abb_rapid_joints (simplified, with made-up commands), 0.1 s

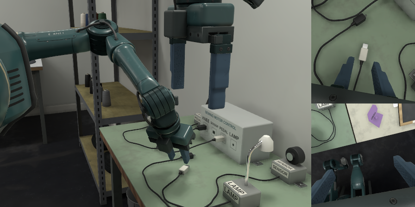R joints -20 136 34 106 -47 84 -144, 395 -271 324, 0 0 -100, 0 -100 0, 110. L joints 98 0 -117 85 -106 80 -54, 507 10 63, 41 30 -86, 61 -80 1, 34. Torso joints 322. Base. Camera 185 -654 430, 34 90 -28, 93 -36 0
T_ROB_R: MoveAbsJ [-19.6,136.3,34.3,106.1,-46.9,84.1,-144.2], v10, fine, tool0;
T_ROB_R: g_MoveTo 110.0;
T_ROB_L: MoveAbsJ [98.0,0.0,-117.3,85.0,-105.8,80.0,-53.5], v10, fine, tool0;
T_ROB_L: g_MoveTo 34.0;
Set_torso [321.7];
Set_base [0.0,0.0,0.0];

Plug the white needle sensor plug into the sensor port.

T_ROB_L: MoveAbsJ [97.8,0.0,-117.6,84.9,-106.2,79.8,-53.7], v20, fine, tool0;
